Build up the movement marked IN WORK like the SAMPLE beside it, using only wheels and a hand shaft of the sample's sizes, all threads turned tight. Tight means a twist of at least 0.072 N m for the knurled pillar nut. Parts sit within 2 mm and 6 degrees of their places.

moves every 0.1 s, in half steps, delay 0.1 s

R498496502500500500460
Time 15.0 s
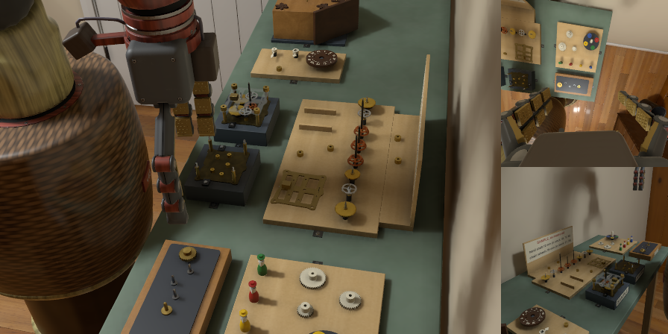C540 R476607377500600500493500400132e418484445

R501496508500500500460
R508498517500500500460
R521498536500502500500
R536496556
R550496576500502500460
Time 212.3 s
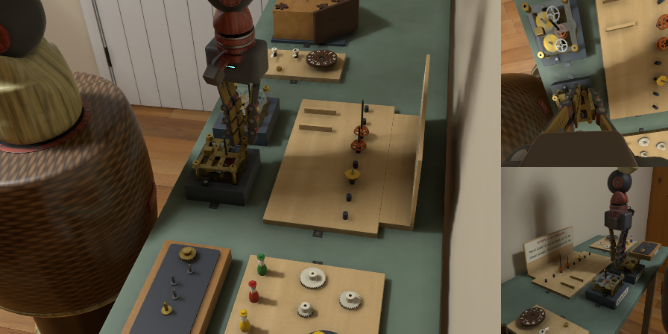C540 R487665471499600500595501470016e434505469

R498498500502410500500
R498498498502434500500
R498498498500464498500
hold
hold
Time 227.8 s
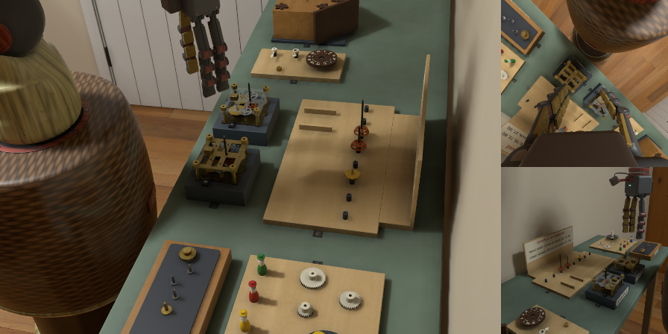C540 R472635475500600501448500585070e395495468

hold
hold
hold
hold
hold
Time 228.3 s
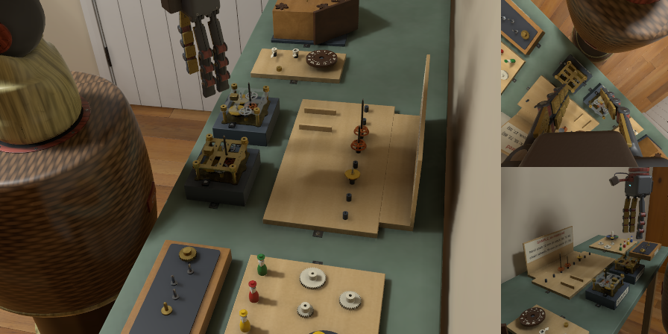C540 R472635475500600501448500585070e395495468

hold
hold
hold
hold
hold
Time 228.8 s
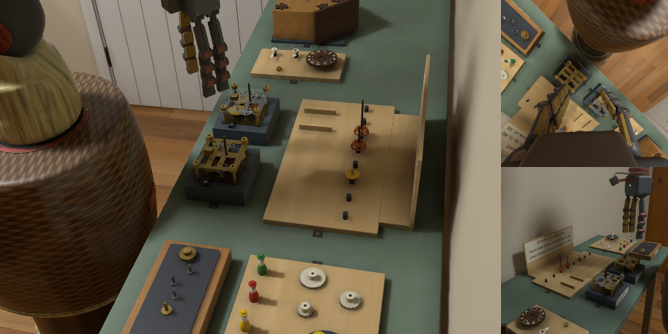C540 R472635475500600501448500585070e395495468

done
